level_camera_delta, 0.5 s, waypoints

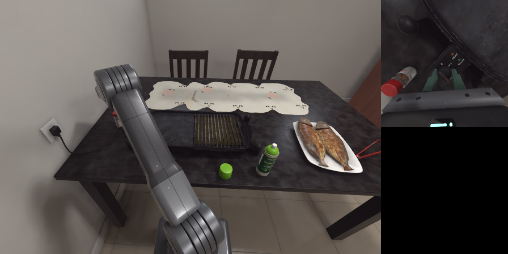R -343 585 722, 0 100 1, 69 1 -73, 35. Base. Head 2 40. Camera 671, 0 65 76, 100 0 0

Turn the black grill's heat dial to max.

R502500498498612500466 B501500500 E499500
